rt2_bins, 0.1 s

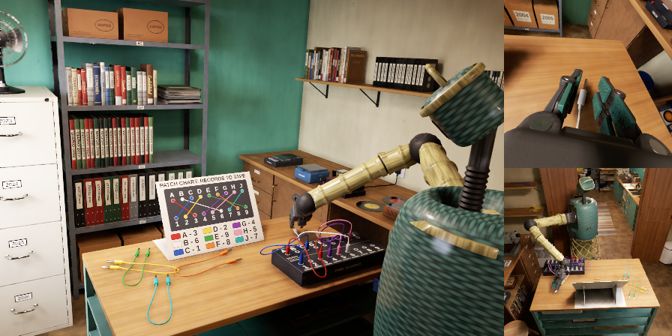R 835 -523 874, 54 -54 -65, -68 -73 4, 31. Camera -149 907 1575, 64 -72 -26, -74 -67 5

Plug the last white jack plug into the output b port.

0 128 128 127 128 128 128 185
